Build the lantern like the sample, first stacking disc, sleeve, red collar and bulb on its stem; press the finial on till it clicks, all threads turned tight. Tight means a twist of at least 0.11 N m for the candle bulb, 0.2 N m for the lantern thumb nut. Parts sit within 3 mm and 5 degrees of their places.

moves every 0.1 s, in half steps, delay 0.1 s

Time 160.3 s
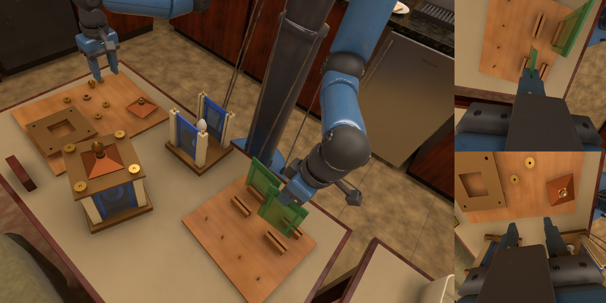C550 R430638426500600501567499575046e491592475 L551636335484598511557500582003e587594404

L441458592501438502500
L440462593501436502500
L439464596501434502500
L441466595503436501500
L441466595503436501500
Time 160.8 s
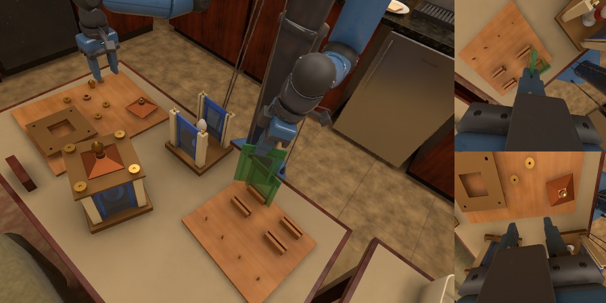C550 R430638426500600500567499575046e491592475 L535624360480598499500501600003e593596420

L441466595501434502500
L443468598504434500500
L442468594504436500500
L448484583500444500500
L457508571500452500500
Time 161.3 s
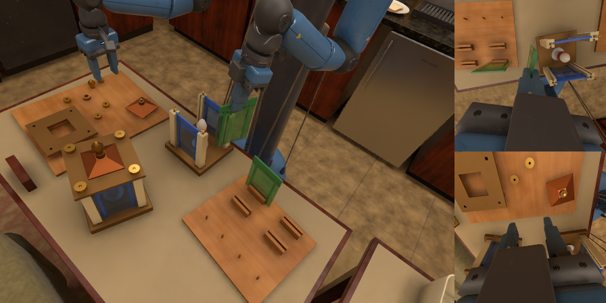C550 R430638427500600500567499575046e491592475 L519615385484598488444501583003e592596421

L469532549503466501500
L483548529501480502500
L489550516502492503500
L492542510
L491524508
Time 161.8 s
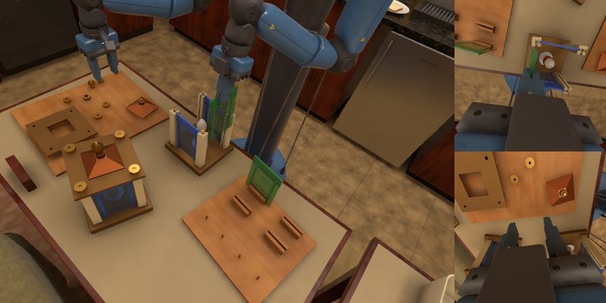C550 R430638426500600501566499575046e491592475 L515625394489598483427504568003e594596422

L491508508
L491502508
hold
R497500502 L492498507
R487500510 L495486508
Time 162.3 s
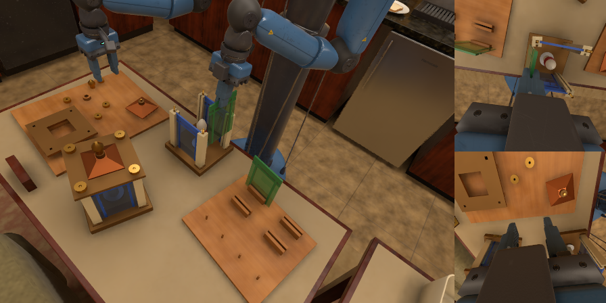C550 R430638426500600501567499575046e491592475 L515627394489598482427504568003e594596422

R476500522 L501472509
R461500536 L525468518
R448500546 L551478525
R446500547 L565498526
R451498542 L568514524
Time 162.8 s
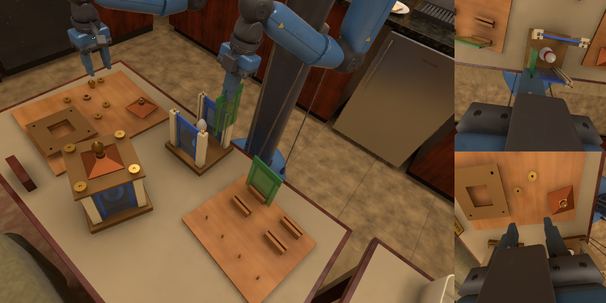C550 R420638435501600500567499575046e486591477 L522622398486598485426500568003e604596424

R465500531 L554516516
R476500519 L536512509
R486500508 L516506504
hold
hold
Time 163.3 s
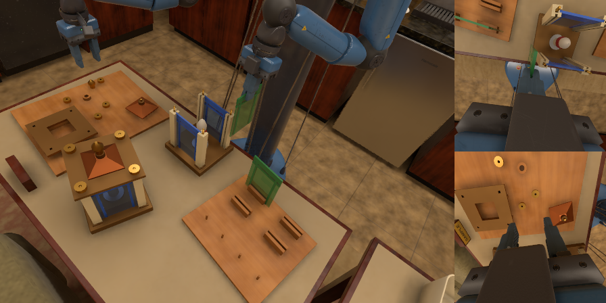C550 R412638440500600500567499575046e482590477 L533625401486598485427500568003e614594426

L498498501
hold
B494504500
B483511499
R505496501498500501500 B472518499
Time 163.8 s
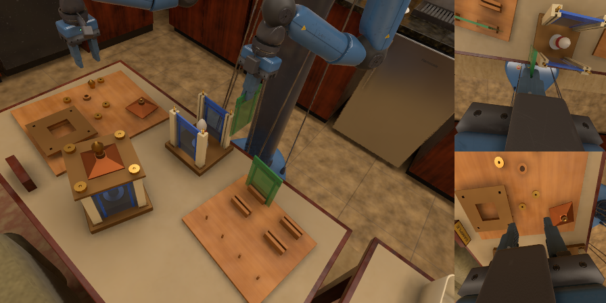C550 R414639441501600500567499575046e486590478 L533625402487598485427500568003e617594427

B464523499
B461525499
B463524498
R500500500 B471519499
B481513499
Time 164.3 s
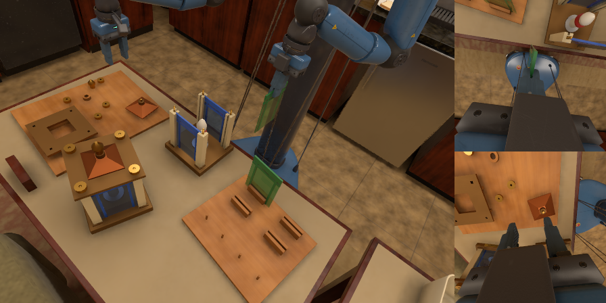C550 R438637449499600499567501574046e508590485 L557624409485598485427500568003e639594433

B492505500
hold
hold
hold
hold
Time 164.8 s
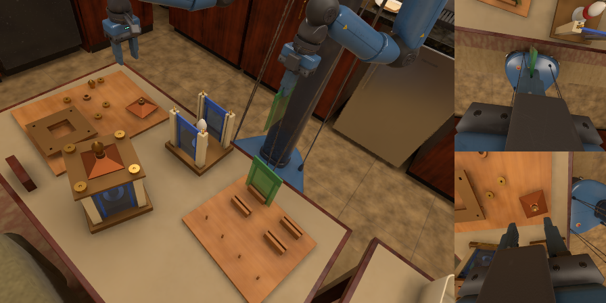C550 R439639449500600500567500574046e510590486 L558625409486598485427500568003e641594434

hold
hold
hold
hold
hold
